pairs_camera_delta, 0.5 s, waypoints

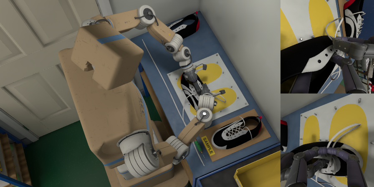R 346 -2 1731, 23 -19 95, 38 92 9, 0, tips 0 -7 130, 0 6 131. L 308 2 1749, 45 83 34, 0 38 -93, 0, tips 0 6 148, 0 -9 148. Base. Camera 1660, -12 -41 -90

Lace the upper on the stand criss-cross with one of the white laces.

R: position x=+0 y=+0 z=+0 thumb thumb_x=+0 thumb_y=+4 thumb_z=-3 index index_x=+0 index_y=-9 index_z=-5 | L: position x=-1 y=+0 z=+1 thumb thumb_x=+0 thumb_y=-15 thumb_z=-7 index index_x=+0 index_y=+18 index_z=-9 | base forward=+0 left=+0 turn_left=+0.0
